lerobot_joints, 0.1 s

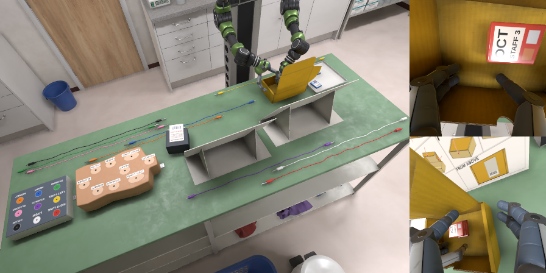R joints 6 -10 98 70 -61 58, 541 -137 119, 67 22 -71, -7 -93 -36, 69, tips 0 -44 146, 12 42 146, -12 42 147. L joints -21 3 83 37 -71 101, 466 14 20, 8 1 -100, -1 -100 -2, 66, tips 0 42 145, 12 -41 147, -12 -41 146. Torso joints 787. Base. Camera 1401 -784 1078, -57 14 -81, 36 93 -9
{"right_j1.pos": 6.0, "right_j2.pos": -10.4, "right_j3.pos": 98.2, "right_j4.pos": 70.3, "right_j5.pos": -60.9, "right_j6.pos": 58.5, "right_grip.pos": 55, "right_thumb_x.pos": 0.0, "right_thumb_y.pos": -43.6, "right_thumb_z.pos": 145.7, "right_index_x.pos": 11.5, "right_index_y.pos": 42.4, "right_index_z.pos": 146.4, "right_middle_x.pos": -11.5, "right_middle_y.pos": 42.5, "right_middle_z.pos": 146.8, "left_j1.pos": -20.6, "left_j2.pos": 3.1, "left_j3.pos": 82.5, "left_j4.pos": 37.3, "left_j5.pos": -70.7, "left_j6.pos": 100.6, "left_grip.pos": 52, "left_thumb_x.pos": 0.0, "left_thumb_y.pos": 42.2, "left_thumb_z.pos": 145.2, "left_index_x.pos": 11.5, "left_index_y.pos": -40.7, "left_index_z.pos": 146.8, "left_middle_x.pos": -11.5, "left_middle_y.pos": -40.8, "left_middle_z.pos": 146.4, "t1.pos": 786.8, "forward.pos": 0.0, "left.pos": 0.0, "turn_left.pos": 0.0}

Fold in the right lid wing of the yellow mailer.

{"right_j1.pos": -1.7, "right_j2.pos": -9.9, "right_j3.pos": 98.6, "right_j4.pos": 64.1, "right_j5.pos": -47.7, "right_j6.pos": 61.9, "right_grip.pos": 57, "right_thumb_x.pos": 0.0, "right_thumb_y.pos": -45.8, "right_thumb_z.pos": 145.9, "right_index_x.pos": 11.5, "right_index_y.pos": 42.7, "right_index_z.pos": 146.4, "right_middle_x.pos": -11.5, "right_middle_y.pos": 42.8, "right_middle_z.pos": 146.8, "left_j1.pos": -20.9, "left_j2.pos": 3.1, "left_j3.pos": 80.5, "left_j4.pos": 37.3, "left_j5.pos": -69.2, "left_j6.pos": 99.7, "left_grip.pos": 55, "left_thumb_x.pos": 0.0, "left_thumb_y.pos": 46.5, "left_thumb_z.pos": 145.8, "left_index_x.pos": 11.5, "left_index_y.pos": -41.5, "left_index_z.pos": 146.8, "left_middle_x.pos": -11.5, "left_middle_y.pos": -38.1, "left_middle_z.pos": 148.3, "t1.pos": 785.8, "forward.pos": 0.0, "left.pos": 0.1, "turn_left.pos": 0.0}
